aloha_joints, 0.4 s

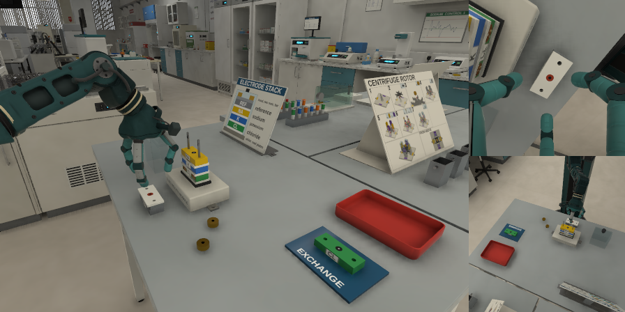R joints -31 6 99 -18 -69 -152, 439 177 92, 1 1 -100, -100 -6 -1, 71, tips 0 -44 152, 38 22 153, -38 22 152. Torso joints 835. Base. Camera 343 -419 385, 44 80 -41, 88 -48 0
[-0.537, 0.110, 1.736, -0.318, -1.212, -2.650, 0.48, 0.000, -0.044, 0.152, 0.038, 0.022, 0.153, -0.038, 0.022, 0.152, 0.835, 0.000, 0.000, 0.000]

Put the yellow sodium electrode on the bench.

[-0.449, 0.349, 1.641, -0.246, -1.337, -2.776, 0.48, 0.000, -0.045, 0.152, 0.037, 0.022, 0.153, -0.038, 0.022, 0.153, 0.835, 0.000, 0.000, 0.000]
